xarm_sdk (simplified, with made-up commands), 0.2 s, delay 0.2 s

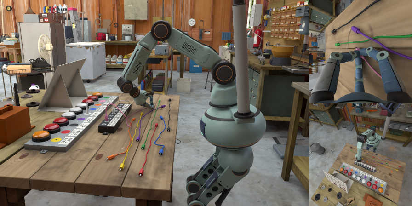R 357 -164 12, -52 -57 -63, 43 46 -77, 3, tips 0 -8 142, 10 0 143, -10 0 143. Base. Camera 200 1369 464, 9 -96 -27, -100 -9 1
arm.set_servo_cartesian([356.8, -163.9, 12.2, -129.3, 0.5, 137.2])
arm.set_gripper_position(19)
arm.move_thumb(0.0, -8.1, 142.2)
arm.move_index(10.1, 0.1, 142.9)
arm.move_middle(-10.4, 0.1, 142.7)
base.move(0.0, 0.0, 0.0)

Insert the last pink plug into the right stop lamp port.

arm.set_servo_cartesian([364.7, -164.8, 46.3, -135.2, -1.0, 137.6])
arm.set_gripper_position(124)
arm.move_thumb(0.0, 10.2, 130.2)
arm.move_index(-20.9, -10.7, 117.4)
arm.move_middle(20.7, -9.7, 118.2)
base.move(0.1, 0.0, 0.0)
